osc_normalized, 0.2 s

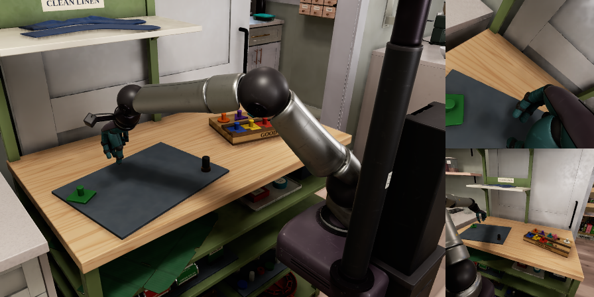R 605 349 102, 3 0 -100, 100 -3 3, 29, tips 14 24 124, 24 69 125, 7 69 125, -10 40 66, -21 39 59. Base. Camera -322 758 625, 67 -59 -45, -66 -75 2

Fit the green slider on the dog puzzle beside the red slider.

[0.005, 0.282, -0.021, 0.002, -0.006, -0.050, 0.38, 0.000, 0.000, 0.000, 0.000, 0.000, 0.000, 0.000, 0.000, 0.000, 0.000, 0.000, 0.000, 0.000, 0.000, 0.000, 0.000, 0.000, 0.000]
